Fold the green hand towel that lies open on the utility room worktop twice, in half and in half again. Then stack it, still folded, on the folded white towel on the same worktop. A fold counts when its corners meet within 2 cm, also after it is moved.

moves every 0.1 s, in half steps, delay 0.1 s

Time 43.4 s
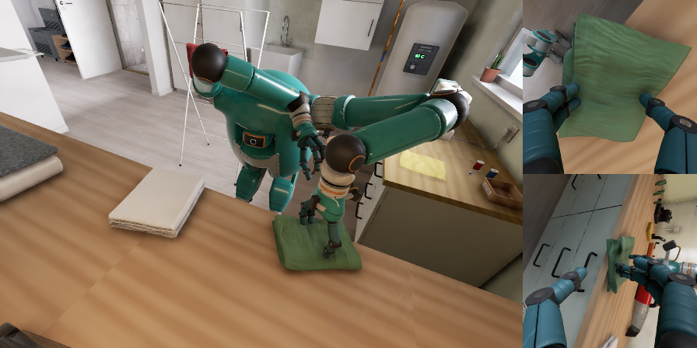C536 R547597393521557421514418445065t500458645i512541646m488540646e470536417 L544612346500600500532501405084t500551645i512450646m488450646e609543383

L504454502500496500500
L500452500t500500501i500501500
L500462500i500502500e500500500
L500480500
hold
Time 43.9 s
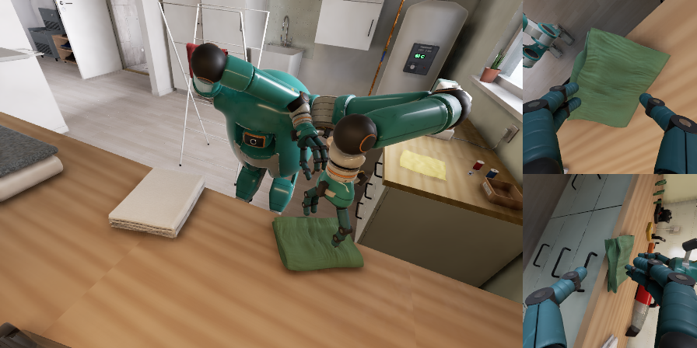C536 R547597393521557421514418445065t500458645i512541646m488540646e470536417 L545602347500600500539500408085t500551645i512449647m488450646e611542385

hold
L496510496500486500500
L497522490500472500500
L497528488500466500500
L499526488500466500500
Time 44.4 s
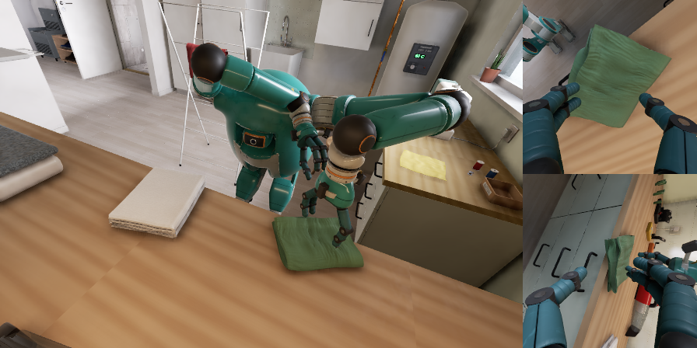C536 R547597393521557421514418445065t500458645i512541646m488540646e470536417 L545604346500600500551500414084t500551646i512450647m488450646e609543383

L499528490500470500500
L499530494500476500500
L500526502500480500500
L505520511500482500500
L508510517498476500500
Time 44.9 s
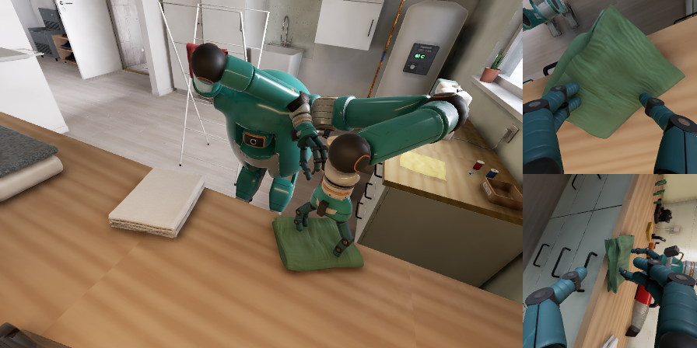C536 R547597393521557421514418445065t500458645i512541646m488540646e470536417 L545611344500600500570500428084t500551646i512450647m488450646e609544382

L510504521500470500500m500499501
L510498523500470500500
L508490519500474500500i500499499
L505468511500486500500
L502450504
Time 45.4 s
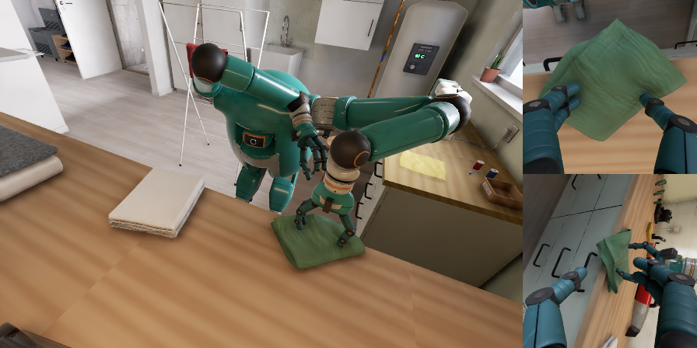C536 R547597393521557421515418445065t500458645i512541646m488540646e470536417 L547611349500600500585500448084t500552646i512451647m488450647e613545385

L500448502
L498458500
L500476500
hold
L500500500
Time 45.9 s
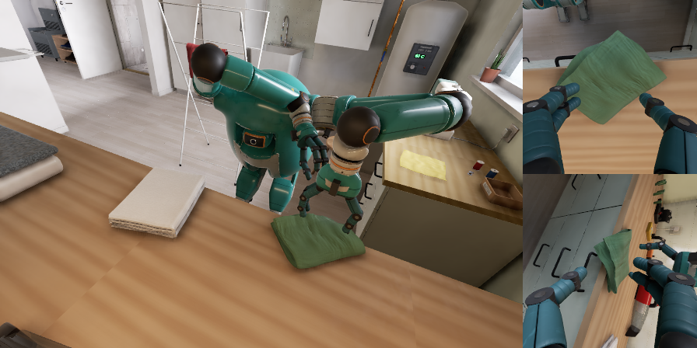C536 R547597393521557421514418445065t500458645i512541646m488540646e470536417 L547600349500600500586500449085t500552646i512450646m488449647e613543386

hold
R498502498500498500500 L502500498
R491510489494490495500 L513496495
R484520480489482493500 L527492491500498500500
R477524474487474491500 L550486485
R475528469485470490500 L571478477
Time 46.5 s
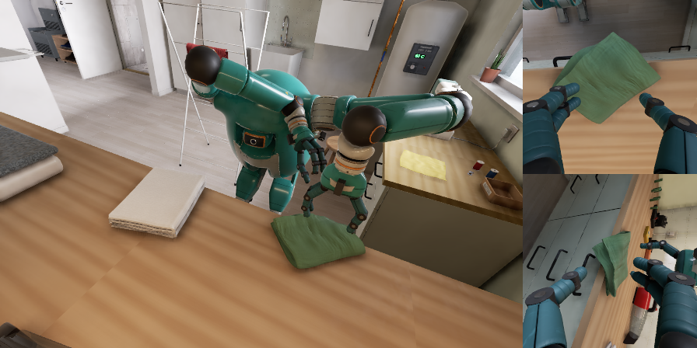C536 R545600391528553420516415449065t500458645i512541646m488541646e465538415 L550599348500600500586500449085t500552646i512450646m488449647e615544387

R473530469485470490500e423536484 L583474472
R475530469485470490500e423540488 L589472471
R475530467483470490500e419550490 L591470471
R475528467483468490500e416554496 L589470471
R479526466483468490500e422562500 L581474474500500498500
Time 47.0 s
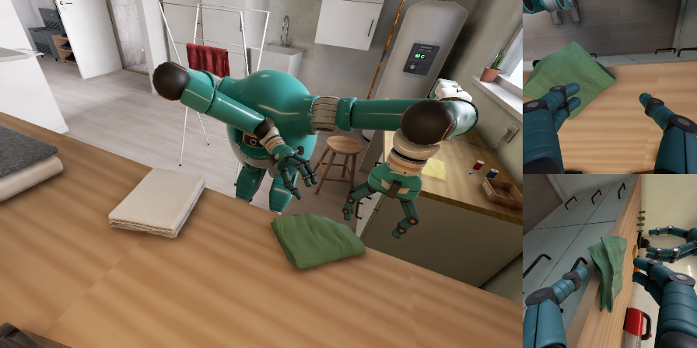C536 R538608381557536426520407470065t500458645i512541646m488541646e439552411 L575591340499600500586500450085t500552646i512450646m488449647e624550395

R485524464485472490500e429564503 L570478479e506502505
R492522459491480493500e455552504 L550484483
R500520456494490495500e480534500 L529492491
R506514456496494498500 L515496495
R510510465
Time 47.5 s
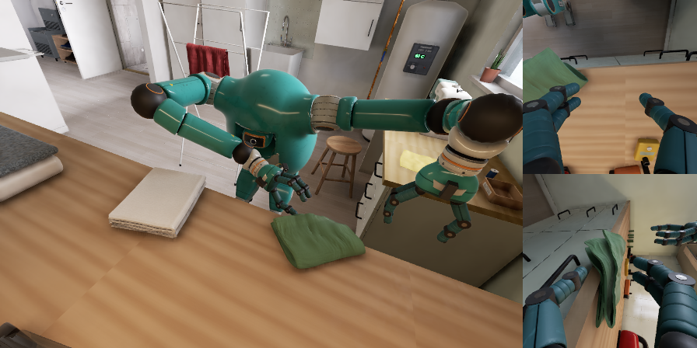C536 R536614372571526435519403483065t500458645i512541646m488541646e429563412 L589586335500600500586500449085t500552646i512450646m488449647e626550397

R506504479
hold
hold
hold
R505494494
